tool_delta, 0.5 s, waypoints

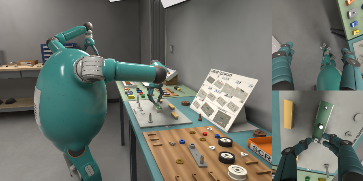R 122 409 1375, 1 100 -1, -88 0 -48, 29, tips 0 -25 146, 12 21 147, -12 21 146. L -378 139 1754, -1 100 2, 94 1 -34, 126, tips 0 75 145, 12 -74 147, -12 -74 147. Base. Camera 469, -1 24 97, 100 2 0

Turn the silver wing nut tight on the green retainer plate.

R498499503499501468493t500505499i500496500m500496500 L500500500501499500500 B500500500
